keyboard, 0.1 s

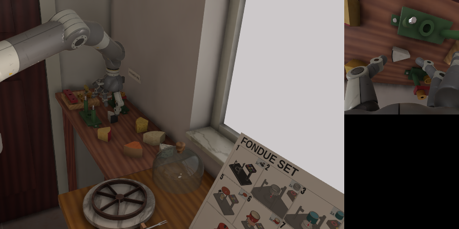R -246 626 1343, -5 100 5, -66 -7 75, 76, tips 0 -51 176, 30 125 157, 0 49 178, -30 125 157. Camera 1591, 4 43 90, 100 -8 0

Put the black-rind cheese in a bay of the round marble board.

> f7 s1 x10
